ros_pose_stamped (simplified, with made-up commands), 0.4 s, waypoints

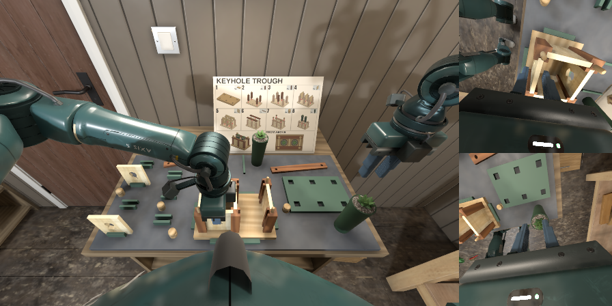R 378 -326 230, -1 0 -100, 0 -100 0, 28. L 330 32 125, 1 0 -100, 100 1 1, 28. Base. Head 0 45. Camera 111 0 555, 71 0 -71, 0 -100 0
right_pose: {position: {x: 0.3782, y: -0.3255, z: 0.2298}, orientation: {x: 1.000, y: 0.000, z: -0.003, w: 0.001}}
right_gripper: {position: 0.0281}
left_pose: {position: {x: 0.3302, y: 0.0316, z: 0.1246}, orientation: {x: 0.705, y: 0.709, z: 0.000, w: 0.003}}
left_gripper: {position: 0.0281}
base: {forward: 0.0000, left: 0.0000, turn_left: 0.000}
head: {pan: 0.002, tilt: 0.785}

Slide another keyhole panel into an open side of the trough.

right_pose: {position: {x: 0.3777, y: -0.3255, z: 0.2301}, orientation: {x: 1.000, y: 0.000, z: 0.001, w: -0.003}}
left_pose: {position: {x: 0.3301, y: 0.0831, z: 0.1802}, orientation: {x: 0.705, y: 0.709, z: -0.001, w: 0.002}}
base: {forward: 0.0000, left: -0.0002, turn_left: 0.000}
